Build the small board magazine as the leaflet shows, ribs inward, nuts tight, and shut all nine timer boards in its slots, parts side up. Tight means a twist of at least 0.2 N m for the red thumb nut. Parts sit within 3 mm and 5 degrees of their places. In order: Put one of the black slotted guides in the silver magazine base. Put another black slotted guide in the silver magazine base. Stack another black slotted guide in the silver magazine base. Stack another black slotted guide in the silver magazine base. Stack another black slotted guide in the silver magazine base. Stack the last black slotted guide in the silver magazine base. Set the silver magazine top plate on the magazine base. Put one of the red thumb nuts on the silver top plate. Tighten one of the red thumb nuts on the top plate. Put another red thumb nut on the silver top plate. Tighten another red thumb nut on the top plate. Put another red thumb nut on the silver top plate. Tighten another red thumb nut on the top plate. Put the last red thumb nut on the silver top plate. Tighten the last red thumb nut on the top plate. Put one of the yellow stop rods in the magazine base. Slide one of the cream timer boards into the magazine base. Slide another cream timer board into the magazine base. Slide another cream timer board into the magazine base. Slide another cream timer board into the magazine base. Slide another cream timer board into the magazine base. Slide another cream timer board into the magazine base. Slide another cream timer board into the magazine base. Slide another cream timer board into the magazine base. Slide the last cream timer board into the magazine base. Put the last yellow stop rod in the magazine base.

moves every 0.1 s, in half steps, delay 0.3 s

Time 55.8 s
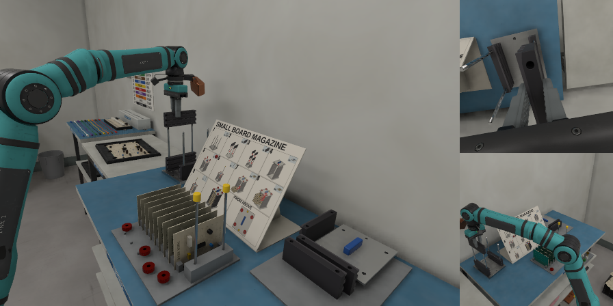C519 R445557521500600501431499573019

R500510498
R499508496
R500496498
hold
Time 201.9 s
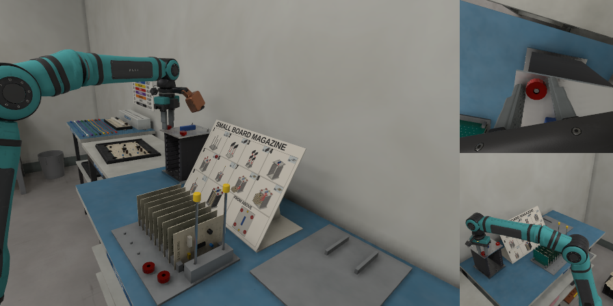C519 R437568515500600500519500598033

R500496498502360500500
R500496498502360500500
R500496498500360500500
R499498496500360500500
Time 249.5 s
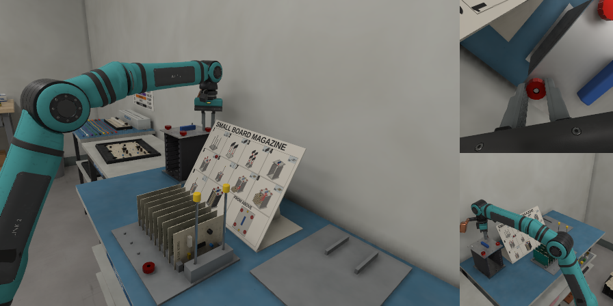C519 R479568514500600500400500501025

hold
hold
hold
R498496498500456500500
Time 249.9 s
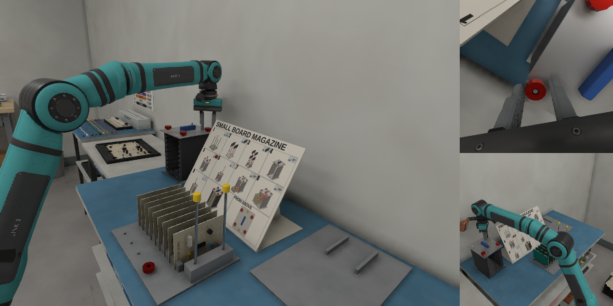C519 R479568514500600500400500505034

R498496498500414500500
R500496498500382500500
R500498498500372500500
R500498498500368500500
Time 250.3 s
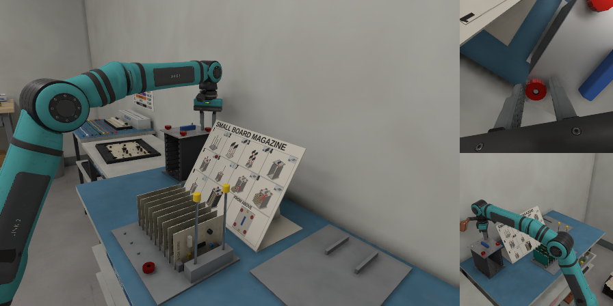C519 R479568514500600500400500493034

R500498498500368500500
R498498498500368500500
R500498498500368502500
R498498498498366500500
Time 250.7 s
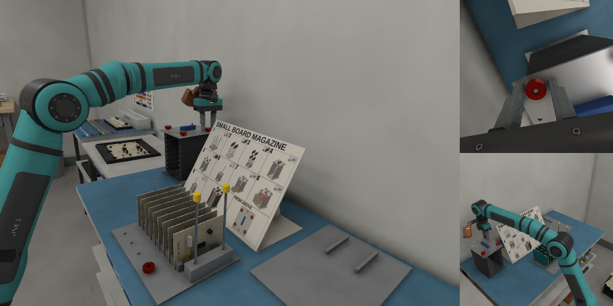C519 R479568514500600500430500428034

R500498498498366500500
R498496498500366500500
R500496498500374500500
R500496498500410500500
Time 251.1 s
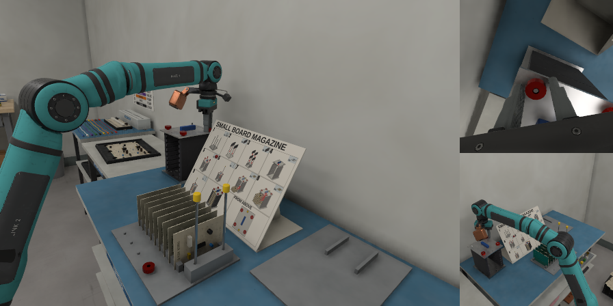C519 R479569514500600500500500400034

R500498498500452500479
hold
hold
hold
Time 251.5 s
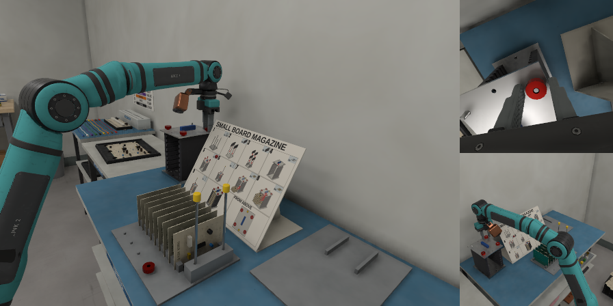C519 R479568514500600500560500420034

R498498498500506500500
R498498498500540500500
R498498498500580500500
R498498498500610500500
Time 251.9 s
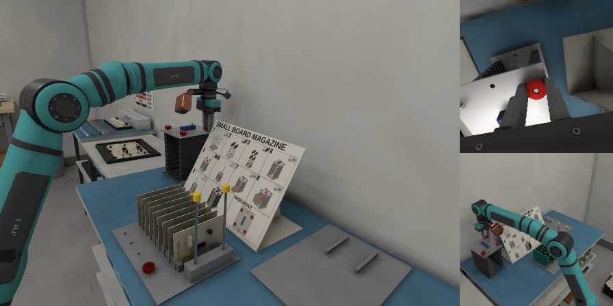C519 R479568514500600500563500422025

R498498498500622500500
R500498498500626500500
R500498498500620500500
R500498498500588500500
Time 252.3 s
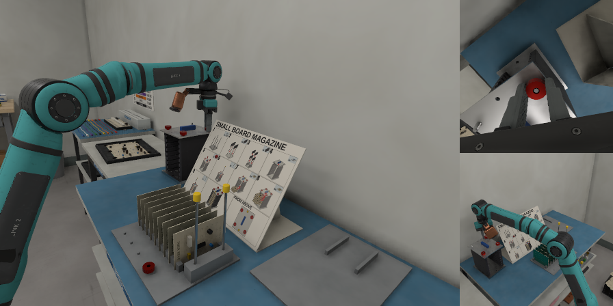C519 R479568514500600500515500401025

R500498498500550500508
hold
hold
hold
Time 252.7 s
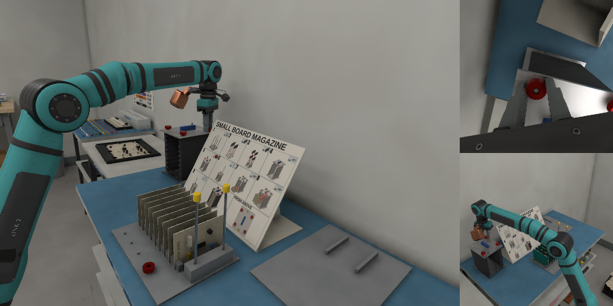C519 R479568514500600500462500407027

hold
hold
R498498498500460500500
R498498498500420500500
R498498498500388500500
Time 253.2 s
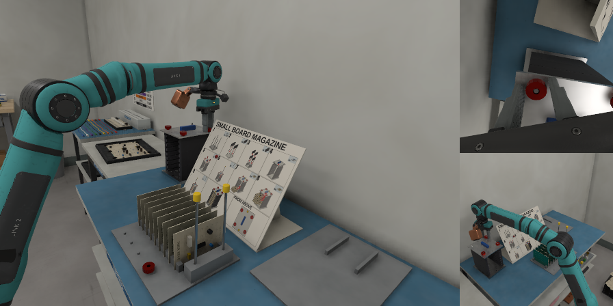C519 R479568514500600500460500409034

R498496498500384500500
R500496498500414500500
R500498498500454500479
R500498498
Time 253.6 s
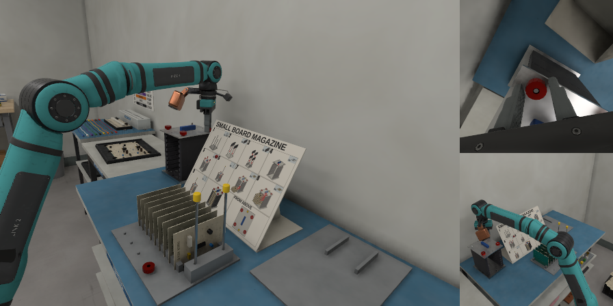C519 R479569514500600500511500401034

hold
hold
hold
hold
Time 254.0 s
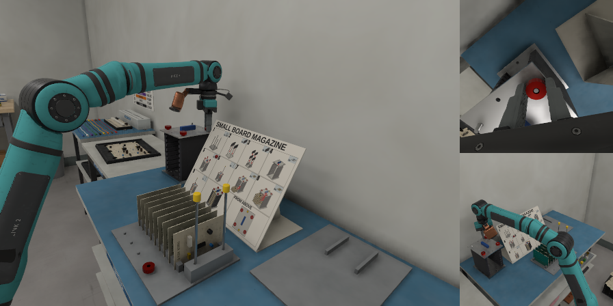C519 R479568514500600500530500405026

R498498498500544500500
R498498498500590500500
R498498498500624500500
R500498498500632500500
R500498498502620500500
R500498498502604500500
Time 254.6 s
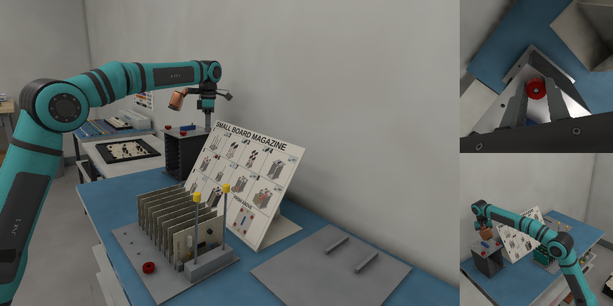C519 R479568514500600499492499400025

R500498498502590500500
R500498498500580500500
R499496496500556500500
hold
